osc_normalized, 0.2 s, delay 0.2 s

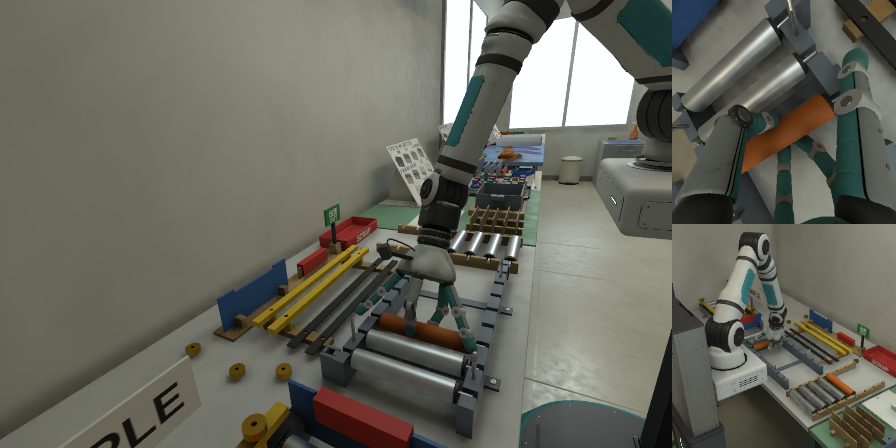R 454 372 44, 7 49 -87, -2 -87 -50, 30, tips 0 -24 146, 97 -32 142, 13 18 145, -13 18 145, -100 -33 140. Base. Camera 294 873 421, 50 -81 -31, -86 -50 -8

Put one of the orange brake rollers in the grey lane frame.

[0.000, 0.000, 0.000, 0.000, 0.000, 0.000, 0.57, 0.000, -0.013, 0.003, -0.013, 0.002, 0.006, 0.001, 0.012, 0.002, -0.011, 0.008, 0.001, 0.000, 0.000, 0.000, 0.000, 0.000, 0.000]
